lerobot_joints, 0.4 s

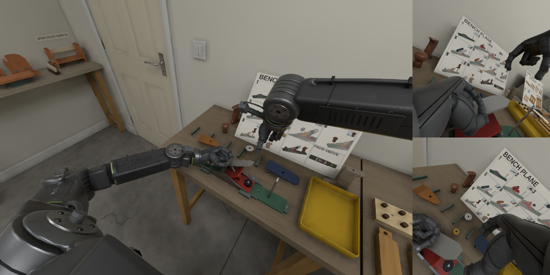R joints 115 10 -108 92 89 -69 85, 513 57 1029, -20 5 -98, 98 -1 -20, 62, tips 12 2 105, 20 76 105, 6 77 106, -8 33 56, -18 33 50. L joints 21 57 -42 106 138 -22 -6, 486 128 927, -9 -97 -23, -99 11 -6, 0, tips 15 -36 90, 16 -46 91, 5 -37 57, -8 -35 51, -18 -34 46. Torso joints 698. Base. Camera 128 41 1375, 65 35 -67, 47 -88 0
{"right_j1.pos": 114.8, "right_j2.pos": 9.9, "right_j3.pos": -108.4, "right_j4.pos": 92.5, "right_j5.pos": 88.6, "right_j6.pos": -69.3, "right_j7.pos": 85.0, "right_grip.pos": 77, "right_thumb_x.pos": 12.2, "right_thumb_y.pos": 2.3, "right_thumb_z.pos": 104.7, "right_index_x.pos": 20.1, "right_index_y.pos": 76.2, "right_index_z.pos": 105.1, "right_middle_x.pos": 5.8, "right_middle_y.pos": 77.0, "right_middle_z.pos": 105.6, "right_ring_x.pos": -8.2, "right_ring_y.pos": 33.4, "right_ring_z.pos": 55.6, "right_little_x.pos": -17.9, "right_little_y.pos": 32.6, "right_little_z.pos": 50.1, "left_j1.pos": 21.2, "left_j2.pos": 57.4, "left_j3.pos": -41.5, "left_j4.pos": 106.2, "left_j5.pos": 138.4, "left_j6.pos": -22.5, "left_j7.pos": -6.1, "left_grip.pos": 0, "left_thumb_x.pos": 14.6, "left_thumb_y.pos": -35.7, "left_thumb_z.pos": 89.7, "left_index_x.pos": 15.7, "left_index_y.pos": -45.6, "left_index_z.pos": 91.1, "left_middle_x.pos": 5.1, "left_middle_y.pos": -36.8, "left_middle_z.pos": 57.0, "left_ring_x.pos": -8.4, "left_ring_y.pos": -35.3, "left_ring_z.pos": 50.6, "left_little_x.pos": -17.7, "left_little_y.pos": -34.0, "left_little_z.pos": 45.8, "t1.pos": 698.0, "forward.pos": 0.0, "left.pos": 0.0, "turn_left.pos": 0.0}

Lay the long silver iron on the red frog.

{"right_j1.pos": 106.1, "right_j2.pos": -3.3, "right_j3.pos": -108.6, "right_j4.pos": 79.5, "right_j5.pos": 85.4, "right_j6.pos": -76.2, "right_j7.pos": 93.1, "right_grip.pos": 76, "right_thumb_x.pos": 12.3, "right_thumb_y.pos": 2.4, "right_thumb_z.pos": 104.7, "right_index_x.pos": 20.1, "right_index_y.pos": 76.4, "right_index_z.pos": 105.1, "right_middle_x.pos": 5.8, "right_middle_y.pos": 77.2, "right_middle_z.pos": 105.6, "right_ring_x.pos": -8.2, "right_ring_y.pos": 33.4, "right_ring_z.pos": 55.7, "right_little_x.pos": -17.5, "right_little_y.pos": 32.7, "right_little_z.pos": 49.4, "left_j1.pos": 21.1, "left_j2.pos": 57.2, "left_j3.pos": -41.6, "left_j4.pos": 106.2, "left_j5.pos": 138.4, "left_j6.pos": -22.4, "left_j7.pos": -6.1, "left_grip.pos": 0, "left_thumb_x.pos": 14.8, "left_thumb_y.pos": -37.0, "left_thumb_z.pos": 89.1, "left_index_x.pos": 15.8, "left_index_y.pos": -44.3, "left_index_z.pos": 90.5, "left_middle_x.pos": 5.0, "left_middle_y.pos": -37.1, "left_middle_z.pos": 56.6, "left_ring_x.pos": -8.4, "left_ring_y.pos": -35.2, "left_ring_z.pos": 50.6, "left_little_x.pos": -18.0, "left_little_y.pos": -33.4, "left_little_z.pos": 45.4, "t1.pos": 698.2, "forward.pos": 0.0, "left.pos": -0.3, "turn_left.pos": 0.0}
